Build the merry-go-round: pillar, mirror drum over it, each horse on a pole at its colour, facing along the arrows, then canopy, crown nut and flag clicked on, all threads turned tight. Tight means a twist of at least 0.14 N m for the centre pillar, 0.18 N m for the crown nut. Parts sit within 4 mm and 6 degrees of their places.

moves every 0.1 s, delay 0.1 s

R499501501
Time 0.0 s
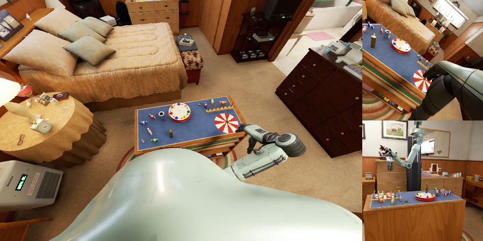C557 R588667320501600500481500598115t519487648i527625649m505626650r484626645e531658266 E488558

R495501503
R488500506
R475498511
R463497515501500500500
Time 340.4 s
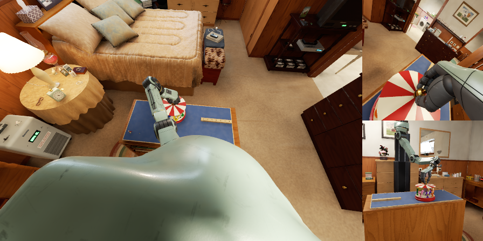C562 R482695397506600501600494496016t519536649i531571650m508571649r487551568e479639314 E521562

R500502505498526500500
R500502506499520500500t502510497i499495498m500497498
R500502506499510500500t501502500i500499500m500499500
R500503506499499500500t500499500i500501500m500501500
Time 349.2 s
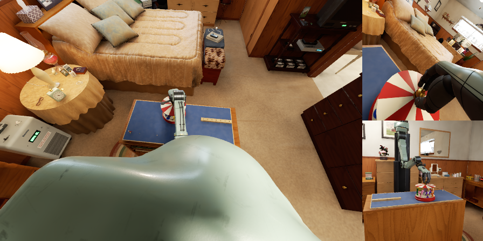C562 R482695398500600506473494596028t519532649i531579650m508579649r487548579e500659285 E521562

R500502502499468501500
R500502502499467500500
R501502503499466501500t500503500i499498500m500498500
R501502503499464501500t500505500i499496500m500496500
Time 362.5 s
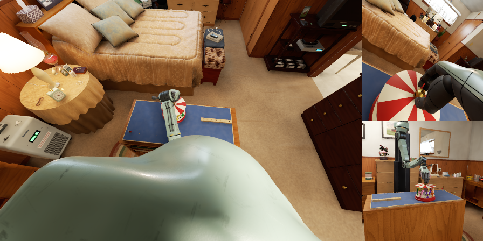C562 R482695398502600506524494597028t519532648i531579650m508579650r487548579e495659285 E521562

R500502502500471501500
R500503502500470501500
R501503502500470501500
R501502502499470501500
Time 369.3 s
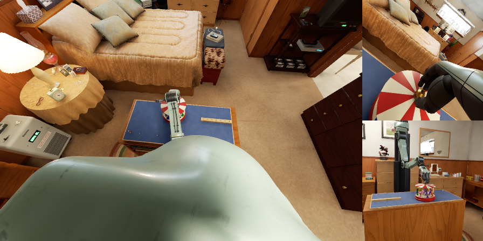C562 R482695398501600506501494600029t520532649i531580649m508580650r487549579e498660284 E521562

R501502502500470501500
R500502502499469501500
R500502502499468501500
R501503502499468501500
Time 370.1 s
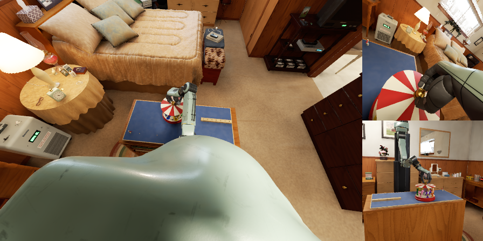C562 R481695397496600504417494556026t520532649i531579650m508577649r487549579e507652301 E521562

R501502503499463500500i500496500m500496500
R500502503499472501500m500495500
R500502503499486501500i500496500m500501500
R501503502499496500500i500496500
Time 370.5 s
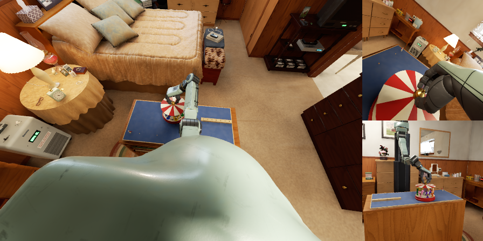C562 R481695397494600501400494507022t520532649i531574650m508572650r487549579e509640317 E521562

R501502502i500496500
Rt500506499i499499499m500496499
Rt501510498i499498498m500494498r500500496
Rt500507499i499499499m500495499
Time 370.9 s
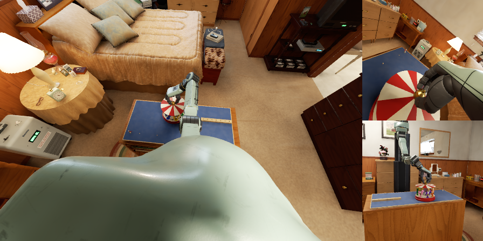C562 R482695397494600500400494504021t520533649i531572650m508573650r487549579e509638319 E521562

Rt501508498i499497499
Rt501509498i499496499m500495498r500500497
R500503504i499495499r500500497
Rm499494498r500500497
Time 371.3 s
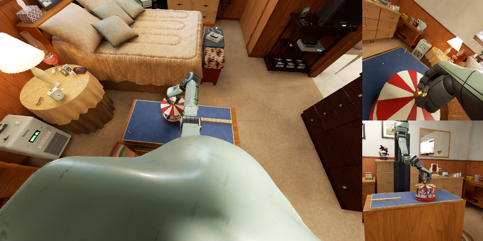C562 R482695397494600500400494504019t520534648i530573649m508572650r487549574e509638319 E521562

Rt500509498r500501497
Rt500511497r500501497
Rt500513497i499495498m500494498r500501497
R501503503500502500500t500514496i499494498m500494497r500501497
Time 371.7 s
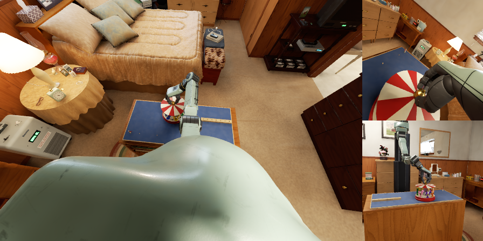C562 R481695397494600500400494504018t520534648i530572650m508571650r487550570e509638320 E521562

R501503503500514500500
R501503503500527500500t500511497i500495498r500501498
R500503502500535500500t500512497i499494498r500501499
R500503502500539500500t500513496m500493497
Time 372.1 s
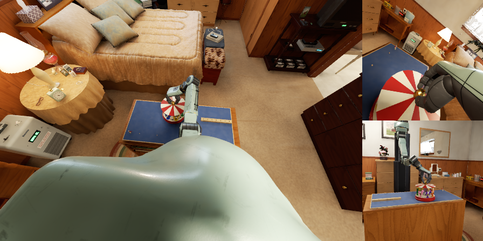C562 R482696397495600502405494531018t520535648i531572649m508571649r487551567e509644312 E521562

R500503503500539500500
R500503503501537500500
R500503502501535500500
R500503502500533500500
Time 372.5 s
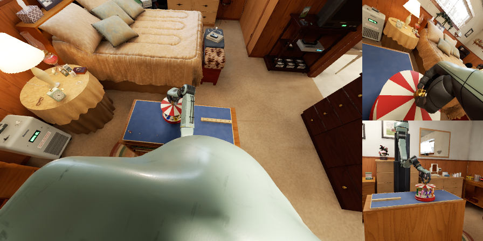C562 R482696398496600504437494578018t520535648i530572649m508571649r487551567e505655295 E521562

R500503503500531500500
R500503503500531499500
R500503502500531499500
R501503502501530499500
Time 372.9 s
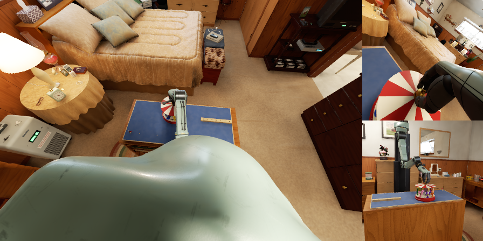C562 R482696398499600505481495598018t519534648i530572649m508571649r487551567e501659286 E521562

R501503502500530500500
R500503502500530500500
R500503503500530499500
R500503503500532499500
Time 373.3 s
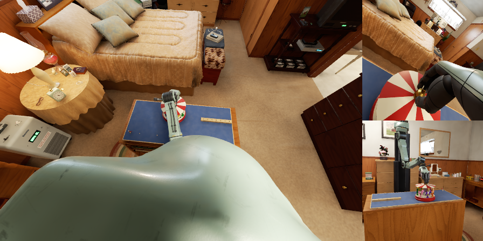C562 R482696398501600506526494596018t519534648i530572649m508571649r487551567e496660284 E521562

R500503503499534500500
R501503502499535500500
R501503502499537500500
R500503503499539499500
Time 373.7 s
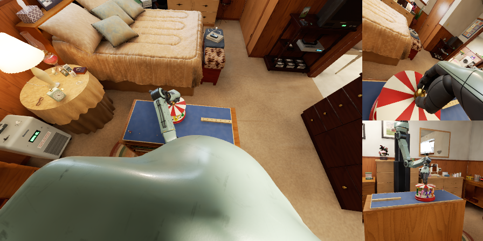C562 R482696398504600505570494571018t519534648i530571649m508571649r487551567e490656291 E521562

R500503503499539499500
R500502502499538500500i500496499
R500502503499536500500
R500503503499532500500
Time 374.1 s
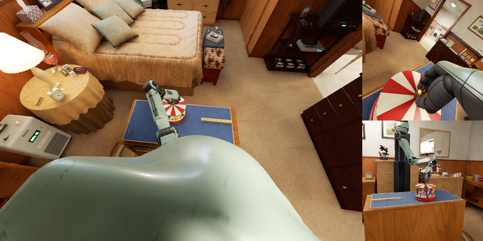C562 R482696398506600503598494520018t518534648i531571649m508571649r487551567e482646306 E521562

R500503503498529500500
R500503504498528501500
R500504505499525501500
R500504506499521501500t502511498i499497499m499494498
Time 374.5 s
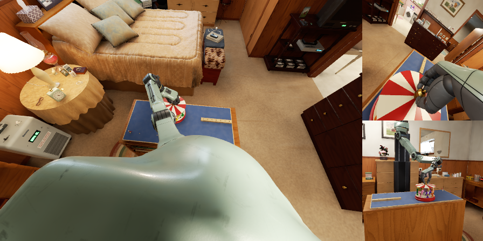C562 R482696398506600499597494477018t518534648i531571649m508571649r487551567e477631323 E521562

R499504506499513501500t501504499i500499500m500498499
R499505506499505501500t501500500i500501500m501500500
Rt500499500m500501500
Ri500501500
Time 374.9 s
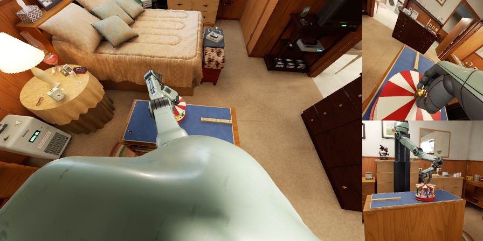C562 R482696398506600498592494461020t518533648i531572649m509573650r487551567e476619331 E521562

Rt500499500i500501500m500501500
Rt500497500i500503500m500502500
Rt501497500m500503500
Rt501498500
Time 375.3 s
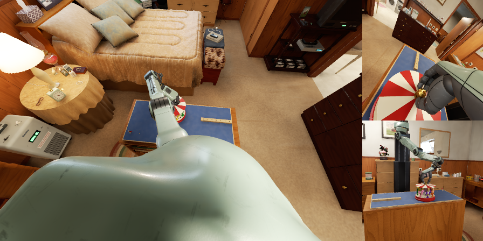C562 R482696398505600498592494461024t517531648i531574649m508575650r487551567e476619331 E521562

Rt501501500i500504500m500504500r500498505
R499503506500499500500t501502500r500499506
R499503505500492500500t501503501m500503500r500499507
R499503503499483500500i500502501r500499507
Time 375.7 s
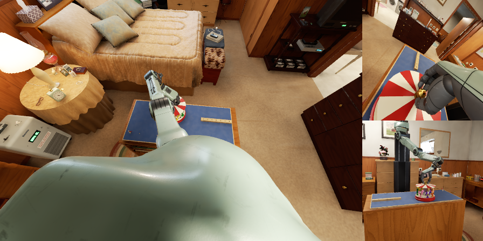C562 R482696398505600498593494464028t519531648i531578649m508579650r487550572e476619331 E521562

R500503501499476499500r500499506
R500503501500473499500r500499504
R500503501501471500500
R500502502501470500500
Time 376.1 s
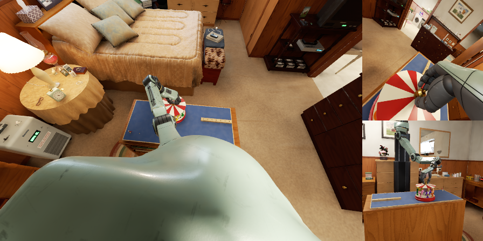C562 R482696398506600499600494499028t519533649i531580650m508580650r487549579e478635319 E521562

R501503502500467500500
R500503502500463500500
R501503502501461500500t500500499
R501502501501462500500
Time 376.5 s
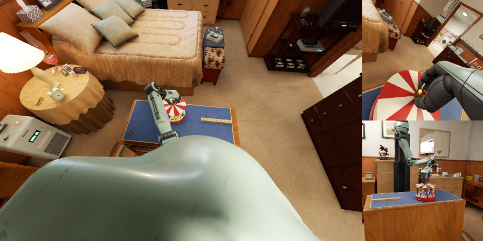C562 R482696398505600502587494550028t519532649i531580650m508580650r487548579e484649302 E521562

R500502501501463500500
R500503502500464500500
R500503502500466501500
R500502502501467501500
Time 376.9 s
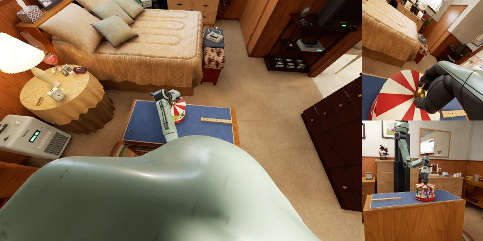C562 R482696398504600505547494588029t520532648i531580650m508580650r487548579e491657289 E521562

R501502502501468501500t500501501
R501503502500470501500
R500503503500470501500
R500503502500470501500
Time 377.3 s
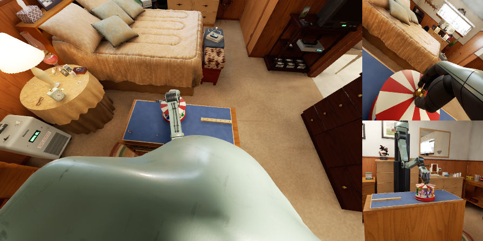C562 R482696398501600506501494600028t520533649i531580650m508580650r487548579e497660284 E521562

R500502502500470501500
R500502502499470501500t500500499
R501502503499469501500
R501503503499468501500
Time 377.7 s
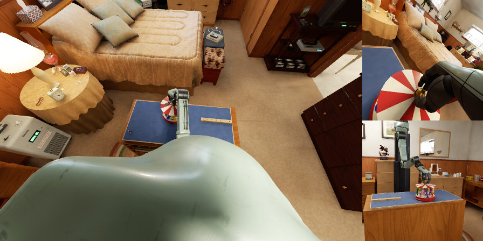C562 R482696398498600506457494590028t520532649i531580650m508580650r487548579e502659287 E521562

R500503503499467501500t500501500i500498500m500499500
R500502502499465501500t500504500i500494500m500496500
R501502502499462501500i500494500m500495500
R501502503499461501500t500499500i500493500m500495500
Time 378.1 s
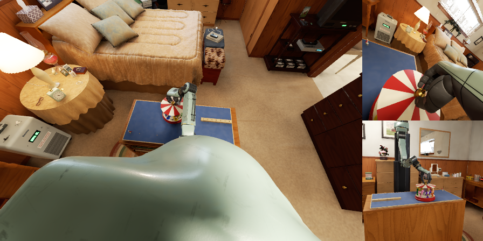C562 R482696397496600504418494556024t520534649i531576650m508577650r487548579e506653299 E521562

R501502504499462501500i500493500m500495500
R500502504499466501500i500498499m500495500
R500502503499479500500i499499499m500495500
R501501503499492500500t500503500i499495499m500499500
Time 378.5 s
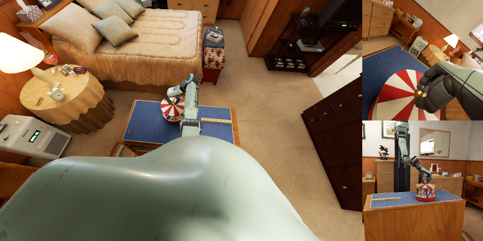C562 R482696397494600501400494507020t520532649i531572650m508571650r487548579e509641316 E521562

R501501502499498500500t500509498i499492498m500498498r500500498
Rt500512498i499491498m500496498r500500496
Rm500495498
Rt502511497m500494497r500500496
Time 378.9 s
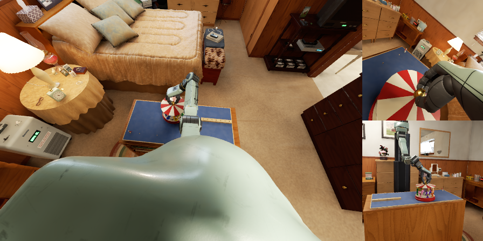C562 R481696397494600500400494503017t519535649i532570650m508571650r487548576e509638319 E521562

Rt501509498m500495498r500500497
Rr500500497
R501502503500502500500t502511497i498492497m499495497r500501497
R501502502500512500500t502518495i497489496m499492496r500501497
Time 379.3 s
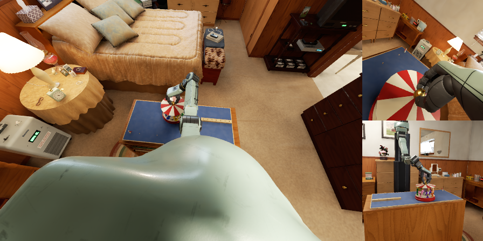C562 R482696397494600500400494504017t519534649i532570651m508571650r487549573e509638319 E521562

R501502502500523500500r500501497
R501502502500532500500t503518495i497488496r500501497
R501502502500538500500t504522493i497486495m500490496
R501502502500538500500t504525492i497485494m500489495r500502499
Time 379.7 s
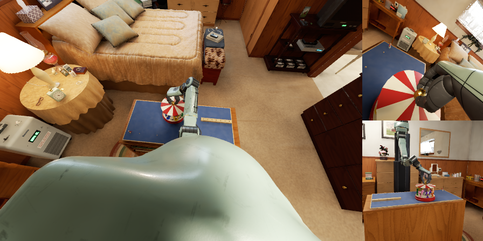C562 R482696397495600502409495541016t519535648i531570650m508571649r487550569e508647309 E521562

R501502502501536500500
R501502502501535500500r500501499
R501502502500534500500
R500502502500532500500
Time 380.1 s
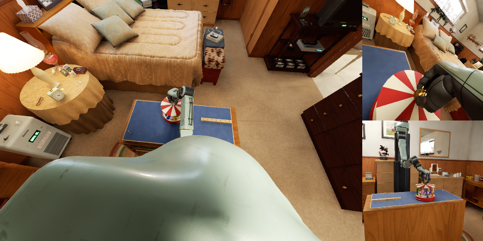C562 R482696398496600505444494583015t519536648i531569650m508571649r487552567e504656293 E521562

R500502502500531499500
R501502502500531499500
R501502502500530500500t506522493i497487495m499490496
R500502502500530500500t506523492i497486495m499490495
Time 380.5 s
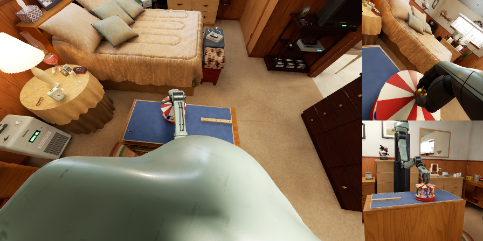C562 R482696398499600506488494599015t518535648i531569650m508570649r487552567e500659285 E521562

R500502502500531499500t506517495i498489496m499493497
R501502502500530499500t506518495
R501502502500527499500t508521494i497488496m500491496
R501502502500522499500t509523492i496487495m500490495
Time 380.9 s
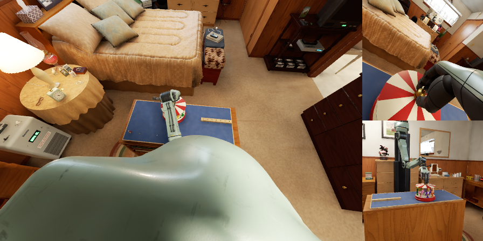C562 R482696398502600506533494594015t517535648i532568650m508571649r487552567e495659285 E521562

R501502502500512500500t510525492i496486495m499489495
R501501502500504500500
Rt511525492
Rt512525492
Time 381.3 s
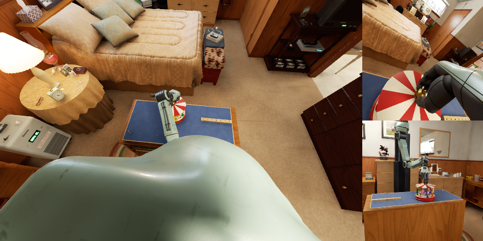C562 R482696398503600506547493588015t516535648i531568650m507571649r487552567e493658287 E521562

R501502502499502500500
R501502502499508500500
R501502502500513500500
R501502502500515500500
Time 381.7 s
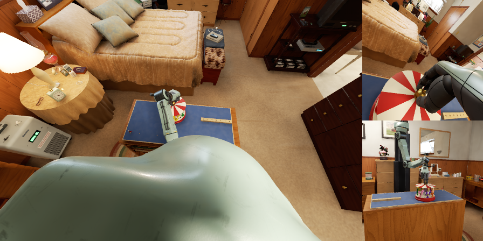C562 R482696398503600505553494584015t516535648i531568650m507570649r487552567e492658288 E521562

R501502502500513500500t513526491i496486494
R501502502499508500500
hold
hold
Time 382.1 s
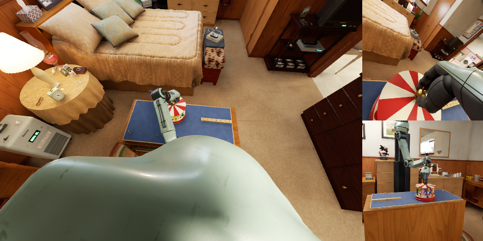C562 R482696398504600505565494576015t516535648i531568650m507570649r487552567e490656291 E521562

Rt510517496i498491497m500493497
Rt502504499i500498499m500498499
Rt500499500i500501500m500501500
hold
R501502501t501500500i499501500m500501500
Rt501500500m500501500
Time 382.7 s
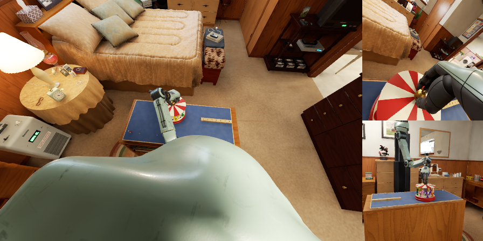C562 R482696398504600505565494576019t515533648i531570650m507572650r487552567e490656292 E521562

Rt501497500i500503500m500504500
Rt502494500i500510500m500508500r500498504
Rt504492500i500517499m501510500r500498506
Rt503496500i500511499r500499506
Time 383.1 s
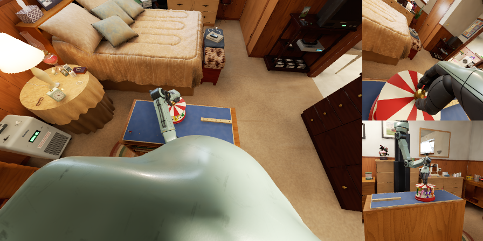C562 R482696398504600504565494575030t517528648i531577650m507578650r487550569e489656292 E521562

Rt502500500i500504499m501504500r500499507
Rt501503500i500499500r500499506
Rr500499505
hold
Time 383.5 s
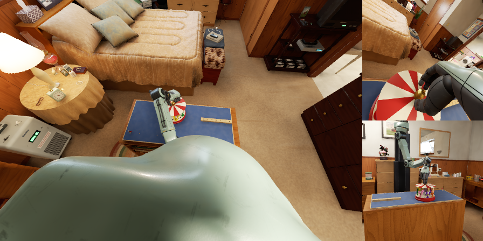C562 R482696398504600504565494575038t519527648i531585650m508583650r487549578e489656292 E521562

Ri500499500
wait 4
R500502501
hold
hold
R500495501
R500487501m500499500
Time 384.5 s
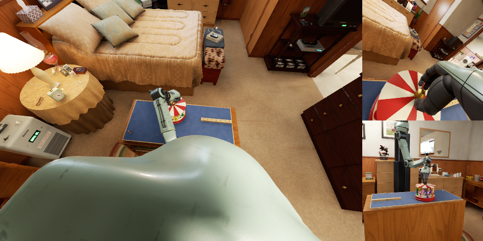C562 R482696398504600504565494575036t519528648i531584650m508584650r487549579e489656292 E521562

R499483502t500504500i500496500m500495500
R498484502500499500500
R492488502500495500500i500496500
R484493502500491500500t500503500
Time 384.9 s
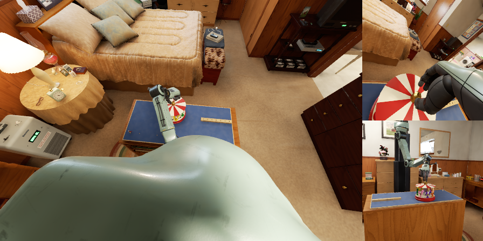C562 R482689398504600505565494576030t520531648i531581650m508580650r487549579e489655293 E521562

R474496500500487500500t500504499m500498499r500500499
R466498498500484500500t500499500m500499500r500500501
R460500496500482500500t500499500m500500501
R456501494500481500500t500506499i499497499m500497499r500500499
